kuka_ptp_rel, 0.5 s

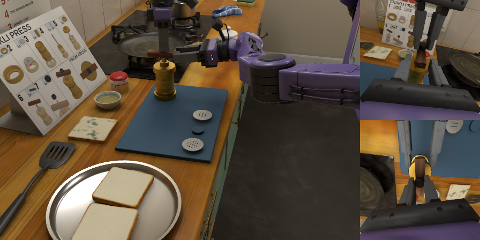R joints 124 9 27 57 126 87 159, 640 -195 190, 0 0 -100, -23 97 0, 22. L joints 77 -20 80 62 -31 101 68, 593 -195 162, 98 3 -17, 3 -100 0, 42. Torso joints 771. Base. Camera 371 846 616, 17 -82 -55, -98 -20 -1

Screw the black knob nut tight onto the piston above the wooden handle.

R: PTP_REL {A1 -0.03, A2 -0.02, A3 0.07, A4 -0.03, A5 -0.05, A6 0.07, A7 0.35}
R: GRIP(34.4)
L: PTP_REL {A1 0.02, A2 0.06, A3 -0.01, A4 0.11, A5 -0.02, A6 0.06, A7 0.00}
